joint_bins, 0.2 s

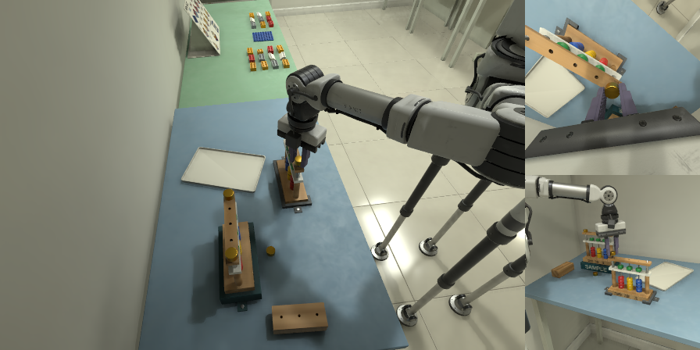R joints -55 108 93 115 74 79 -103, 682 -28 984, 0 -1 -100, -71 71 -1, 24. Torso joints 669. Base. Camera 822 490 1521, -5 -66 -75, -99 12 -4

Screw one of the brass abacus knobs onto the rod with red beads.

129 127 130 128 130 127 128 36 128 128 128 128
